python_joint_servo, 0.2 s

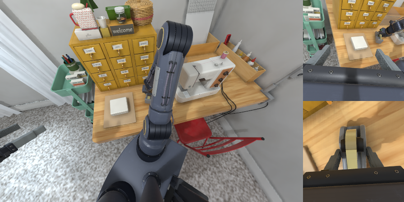R joints 53 16 2 131 -114 14 -57, 274 -486 50, 22 -31 -92, -91 -40 -8, 59. L joints -16 0 -8 109 41 55 105, 413 62 385, 26 -81 -52, -90 -41 18, 110. Torso joints 465. Camera 7 -61 715, 27 -46 -84, -86 -51 0
right.servo_j([0.930, 0.271, 0.039, 2.290, -1.983, 0.242, -0.994])
right.gripper.move(0.059)
left.servo_j([-0.287, 0.003, -0.147, 1.900, 0.720, 0.961, 1.838])
left.gripper.move(0.110)
torso.move(0.465)

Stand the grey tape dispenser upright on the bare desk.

right.servo_j([0.985, 0.312, 0.089, 2.290, -2.116, 0.269, -0.870])
right.gripper.move(0.049)
left.servo_j([-0.287, 0.003, -0.148, 1.900, 0.721, 0.961, 1.837])
